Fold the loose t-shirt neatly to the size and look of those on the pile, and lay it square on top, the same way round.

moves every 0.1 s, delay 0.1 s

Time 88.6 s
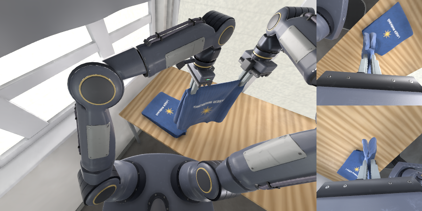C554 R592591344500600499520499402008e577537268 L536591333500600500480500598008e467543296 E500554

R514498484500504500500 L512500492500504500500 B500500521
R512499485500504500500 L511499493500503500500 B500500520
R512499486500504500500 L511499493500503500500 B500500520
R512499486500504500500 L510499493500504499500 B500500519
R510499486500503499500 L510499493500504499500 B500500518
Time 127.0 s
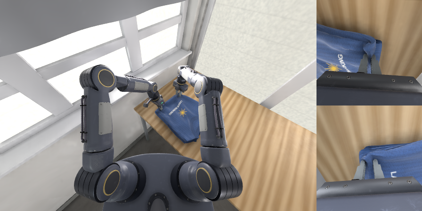C555 R540679403498600493569497427020e552589336 L504677368529596498433521571008e446569326 E500554

R500501498499500500507
hold
R500501499500500500506
hold
R501501498500500500507
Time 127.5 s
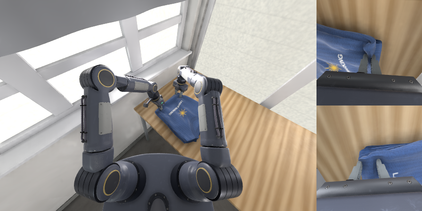C555 R540679403498600493569496427037e552589336 L504677368529596498433521571008e446569326 E500554

hold
R501500498500500500506
hold
R500501498500500500505
hold
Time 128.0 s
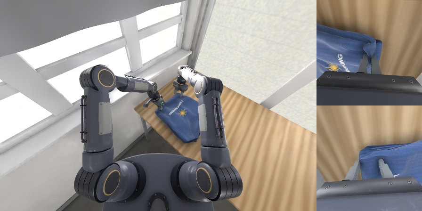C555 R540679403497600493569497428050e553589336 L504677368529596498433521571008e446569326 E500554

hold
hold
R501501498
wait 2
L499500499500500501508
R500500498 L499500500500499502518
R500499498 L498500501
R501498498 L497500502500500500526
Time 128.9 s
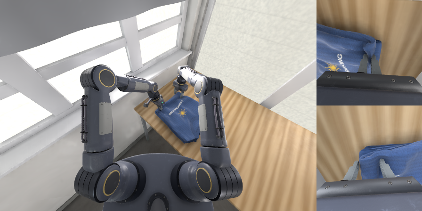C555 R540679403497600493569497428054e552589336 L504677369527596499432520570008e447569326 E500554

R500497499 L495499503
R500495499 L495498504500500500514
R500493499 L496496504
R500491499500500500500 L497494503500500500504
R499489499 L498491501
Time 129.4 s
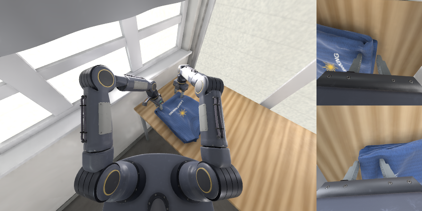C555 R540677403497600493569497427054e553588335 L501676371527596498432521570042e446569326 E500554

R499486499 L498488500500500500504
R500482498 L499483500
R500481498 L501480499
R501485498 L502483497
R503489497 L503488494500501501500
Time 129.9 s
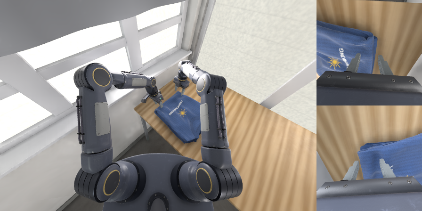C555 R540669403497600493569497428054e553584334 L501668371527596498432521570046e445566323 E500554

R507488495 L504488491500501502500
R509484493501500500500 L506484489501500503503
R512478491 L508479485501500504500
R514473489501500499500 L509474482500501504500
R516471488501500499500 L510472481500501505500
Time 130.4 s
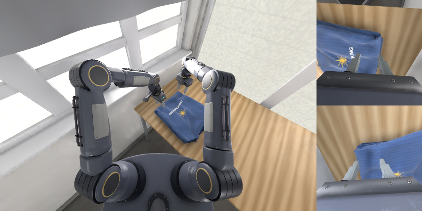C555 R545660400497600494569497427054e556577330 L504660365522597499432517571046e447559318 E500554

R515470489501500499500 L511471481500500505504
R516470489501500499500 L511470480500500505500
R516470488 L511470480500500505500
R516470487501500500500 L511471480500501505500
R516473488502500500500 L511474480501501505500
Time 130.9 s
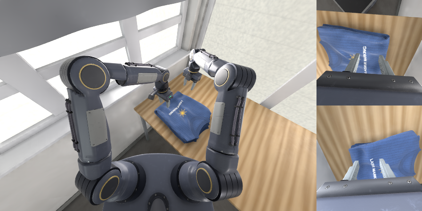C555 R554644394499600496569498427054e561565322 L510644356513599499431510571050e452550309 E500554

R516483488 L511483480501500505500
R516494488501500499500 L510494480500500505503
R516499489501500499500 L510499481500500505500
R514500490501500499500 L510500482500500505504
R512499491 L508500483500500504500
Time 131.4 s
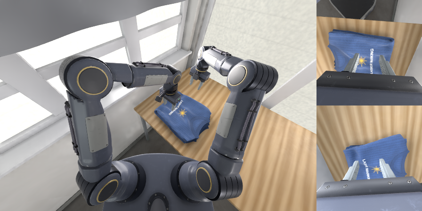C555 R563639389500600498569499427054e566557315 L516638346504600500431503572054e457546302 E500554

R509499492501500500500 L506500486500501503500
R507499494 L504500490500500502500
R504499495 L503500494500500501500
L501499497
R500499499
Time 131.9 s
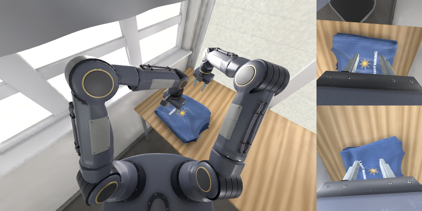C554 R567639386500600500569500427054e569555311 L519639341499600500431500572054e461545300 E500554

L499499499
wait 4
R498499499
hold
hold
hold
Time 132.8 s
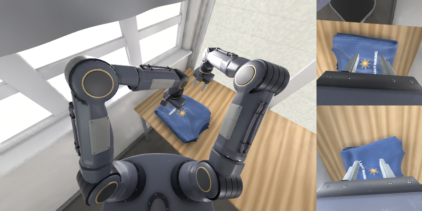C554 R567639386500600500569500427054e569555311 L519638340500600500431500572054e461545300 E500554

R500499497501501499500 L500500498500502500500
R501500496501503499500 L502500497501504500500
R502500495501506500500 L504501495501507500500
R503501494500508500500 L506501494500509500500
R504501492500510500500 L508502493500510500500
R505502491500512500500 L509502493500512500500
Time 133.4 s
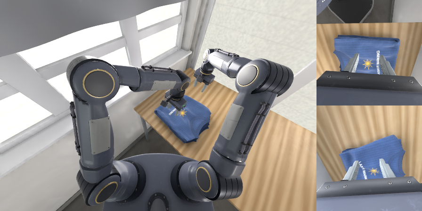C554 R568639384500600500563500422054e569554310 L521639339499600500438499578054e462545300 E500554

R506502489500515500500 L510503491500515500500
R507504488500517500500 L512504490500516500500
R507505487500518500500e497495495 L513506489500518499500
R508505486500519500500 L514506489500519499500
R507506486500519500500 L513507489500519500500
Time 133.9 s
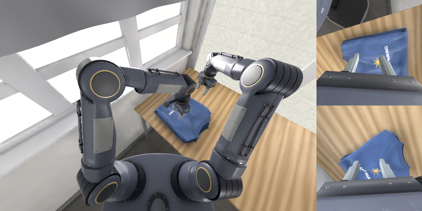C554 R571642379500600500539500408054e569551307 L527641335500600500462500592054e465547302 E500554

R508507487500519500500 L514507488500519500500
R508507487500518500500 L514508489500518500500
R507507487500517500500 L513508490500518500500
R507508487500517500500 L513508489500517500500
R507508487500517500497 L512508490500516500500
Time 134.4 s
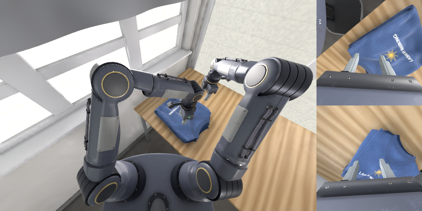C554 R576646372500600500505500400054e570549303 L535646329500600500496500600054e470550305 E500554

R506508488500516499497 L512509490500516500500
R506508488500515499500 L512509491500516499500
R506509488500515500500 L511509491500515499500
R506509489500514500500 L510509491500514500500
R506509489500514500500 L510510491500514500500
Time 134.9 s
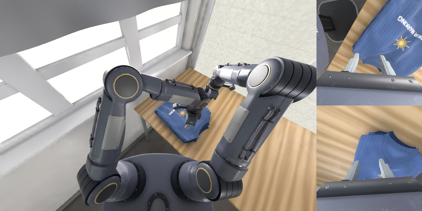C554 R580651366500600500475500403051e570548302 L542651325500600500525500597054e475554307 E500554

R505509489500514500500 L510510492500513500500
R505510489500513500500 L510510492500513500500
R505510489500513500500 L511511491501513500500
R506512488500513500500 L511512491500513500500
R506512488500513500500 L510512491500513499500
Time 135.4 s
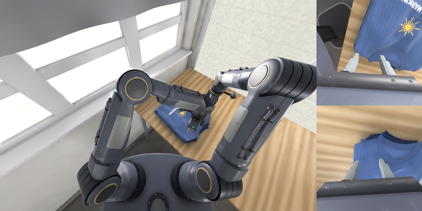C554 R583657361500600500451500413051e570548301 L548657321499600500549500587054e481559309 E500554

R505513489500513500500 L510514492500513499500
R504514490500511500500 L509514492500512500500
R504515492500509500500 L508514494500510500500
R503514494500507499500 L506514495500507500500
R501513496500505499500 L503514497500504500500
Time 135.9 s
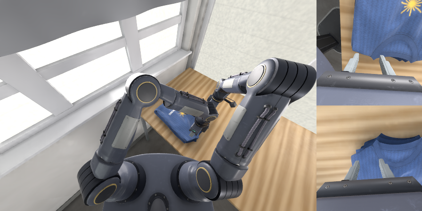C554 R587664356500600500434500425051e571549303 L553664317499600500567500574054e487565311 E500554

R500512497 L500513498
R500510498 L499511499
R499509498 L499510499
R499508499501500500500 L500507499
R499507499 L499506499
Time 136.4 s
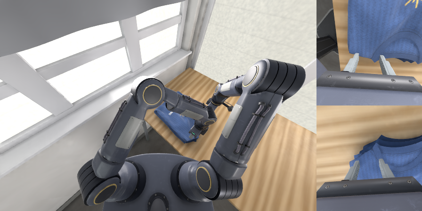C554 R587671355501600500430500428051e571552307 L554671316499600500570501572054e490568312 E500554

R499504500 L499505499
R499502500 L499504499
R499501499
Re497501503
Le498502503
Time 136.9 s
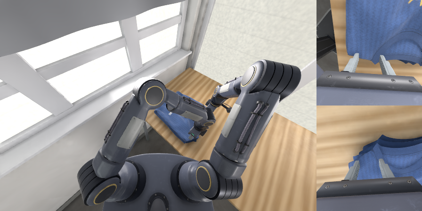C554 R587674355501600501430501428051e571553308 L555674316499600500570501572054e491570312 E500554

hold
hold
R499499500500500500491 L498499498500500500488
R499501502 L494502496
R499504503499501501500 L490504495501501499500
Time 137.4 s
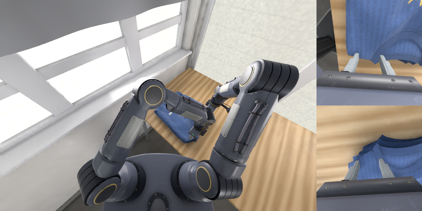C554 R587674355500600501430501428051e570553309 L554674316499600500570501572054e491570313 E500554

R499506502 L492506496
R499506501500500500500 L497506498500500500500
R499506499 L499507499
R499507499 L499507499
R499506499 L499507499
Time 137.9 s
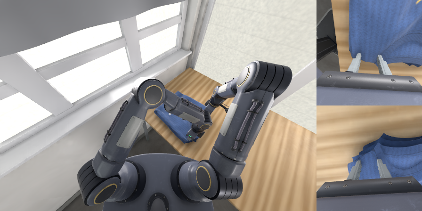C554 R587677356500600500430499429042e571556311 L552677315500600500570500571042e490570313 E500554

R499505499 L499506499
R499504499 L499504499
R499502499
R499501499 L499502499
R499501499500500500494 L499501499500500499494
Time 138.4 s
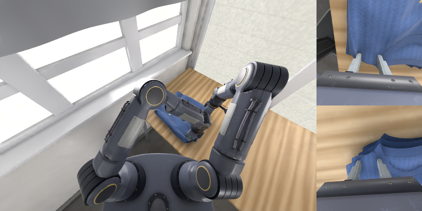C554 R587679356500600500430500429042e571557313 L552679315500600500570500571042e492571314 E500554

R498501498 L500501500
R497501497500500500490 L501501501500500500490
R497501496 L501501501
R497500496499500500493 L502501501500500499490
R496500496 L502501502500500499494
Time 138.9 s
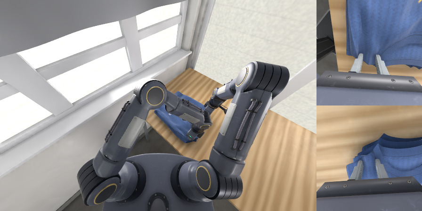C554 R587679356500600500430500429027e571557313 L553679316499600500570500571033e492572314 E500554

R496501496500500500495 L502501502500500499490
R497501496 L501501502
R497501496499500501494 L501501503501500499490
R496501496 L502501503501500500493
R496501496500500500494 L502501503501500500490
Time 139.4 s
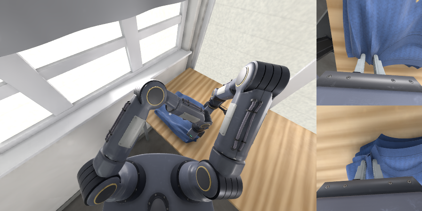C554 R586679355500600500430500429017e571556312 L554679317500600500570500571017e492572314 E500554

R496501496 L501501502
R496501496499499500495 L501501502500500499496
R496501495 L502501503
R496501495500500500495 L502501502
R497501495500500500495 L501501502
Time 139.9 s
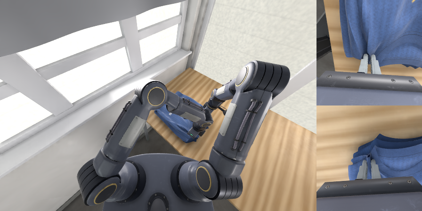C554 R584679354500600500430500428008e570556312 L555679318500600500570500572007e492573314 E500554

R497501496
hold
L500501500
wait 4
R499499497499500501500 L500500500
R500498496 L501499499
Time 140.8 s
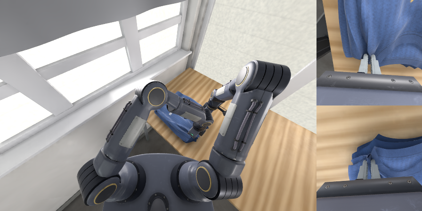C554 R584679353500600500430500429008e570555311 L555679318500600500570500572007e493574314 E500554

R502495495 L502496498
R503493495 L502493496
R504491494 L502491495501501500495
R504490494 L502491495
R503490495 L503491496
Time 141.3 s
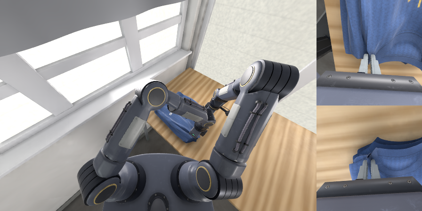C554 R586676351499600500430499429008e571553309 L556676317500600501570500571007e493572313 E500554

R503491495 L503491496
R503493496 L501494497
R502496497 L500496498
hold
hold
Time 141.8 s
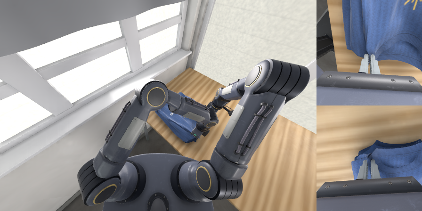C554 R587673349499600499430499429008e572551306 L558673316500600501570500571005e493571312 E500554

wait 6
R499501499 L499499499500499499500
R499504499501500499510 L499499499499499499500
R500505500501500499506 L499500499
R501503501500500500518 L499502499
R502501502 L499502499
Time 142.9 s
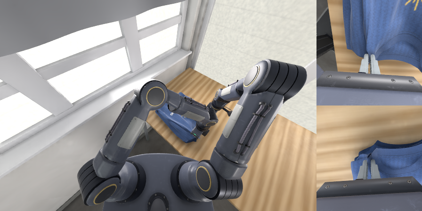C554 R588675349500600500430500429014e572552307 L558673316501600500570500572005e492571312 E500554

R502500502500500500518 L499502499
R502498502 L499501499
R501495502500500500526 L500501498
R500492501 L501501497
R500490499 L502501496
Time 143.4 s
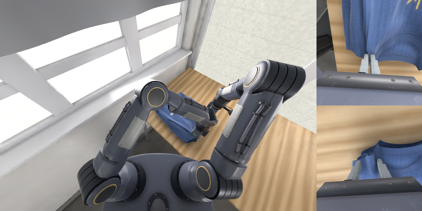C554 R589674351500600500430499429042e572553307 L558675315500600500570500572005e493571312 E500554

R501490497 L503500496
R501491494 L504500495
R501494492 L505500494
R501498491 L504500494
R502500490 L503500494
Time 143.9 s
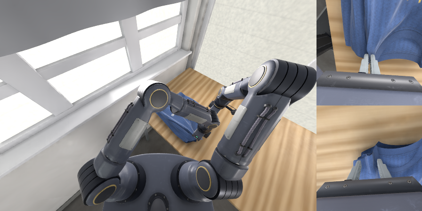C554 R590671349500600500430500429042e573550304 L560675313501600500570500572005e495572311 E500554

R503501489 L503499495
R502503491 L502499497
R502505493
R501503496
L499499499
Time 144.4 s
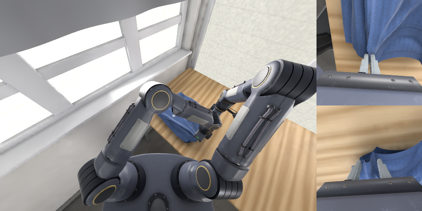C554 R591672345500600500430500429042e574550302 L561675312501600500570500572005e496573310 E500554

hold
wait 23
R499500498500500499496
R499503494
R500507490501500500493
R499509491
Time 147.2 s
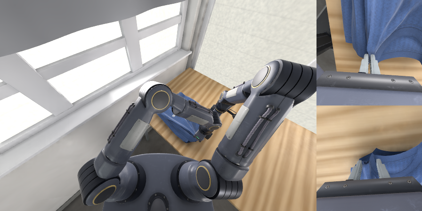C554 R591674343500600500430500429035e574550303 L561675312501600500570500572005e496572310 E500554

R497509494
R496509496
R497509497
R498508498
R499507499
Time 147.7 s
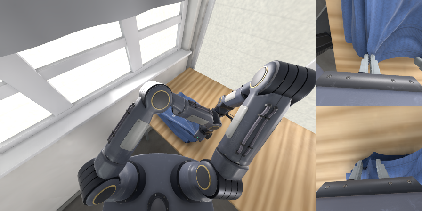C554 R591679341500600500430500429035e575552305 L561675312501600500570500572005e496572310 E500554

R499505499
R499504499
hold
R499502499500500499493
R499501499
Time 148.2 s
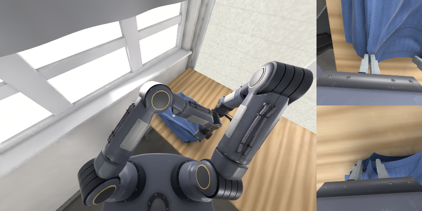C554 R591681341500600500430500429035e576553306 L561675312501600500570500572005e496573311 E500554

R498501498500500499490
hold
R497500497500500500490
R498500498501500500490
R498501498501500500490
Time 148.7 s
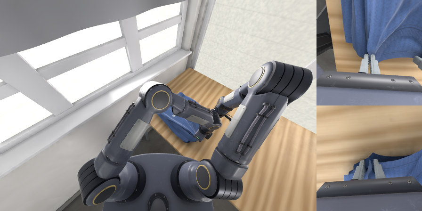C554 R590681340500600500430500429018e575553306 L561675312501600500570500572005e496573311 E500554

R498500498500500499494
R498500498500500499493
R498501498500500500495
hold
R499500498
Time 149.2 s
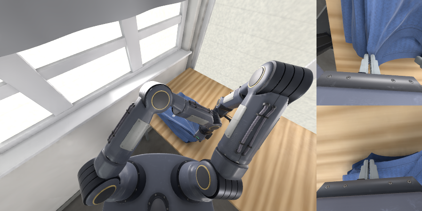C554 R589681339500600500430500429003e575552306 L561675312501600500570500572005e496573311 E500554

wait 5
R500499497 L500499498
R501498495 L502499498501500501500
R504495493 L503499497
R506493493 L504498496
R507491491 L505498495
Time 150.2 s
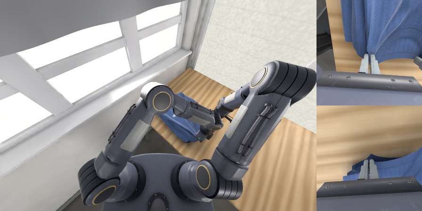C554 R590680338500600500430500429003e576551304 L562675312499600500570500572005e497573310 E500554

R508491491 L506498494
R508491491 L505498495
R507492492 L504498495
R505494493 L503499496
R503495495 L502499497
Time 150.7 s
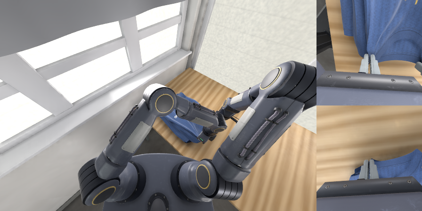C554 R594676334500600500430500429003e578549299 L565674309500600500570500572005e499573308 E500554

hold
L500499499
hold
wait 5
R501499498501499499500 L500500498
R503499496 L502500496499500499500
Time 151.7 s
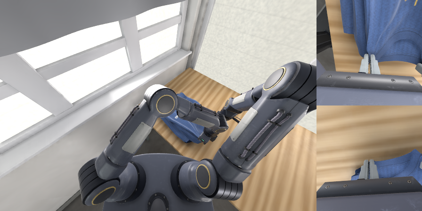C554 R595675333500600500430500429003e578548298 L566674309500600500570500572005e500574308 E500554

R506500493 L505500493
R509500491 L508501492
R512501489 L511502489
R513501487 L512502487
R515502485 L513502485
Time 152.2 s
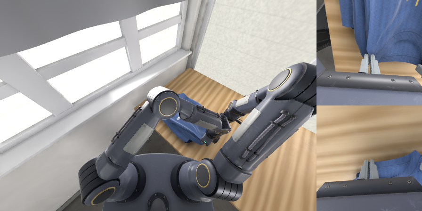C554 R600675329501600501431501428003e580548296 L570675306500600499570500572005e503575306 E500554

R516502485 L514503485
R516503485 L514504485
R515503485 L513504486
R515503484 L514504485
R515503484 L514504485
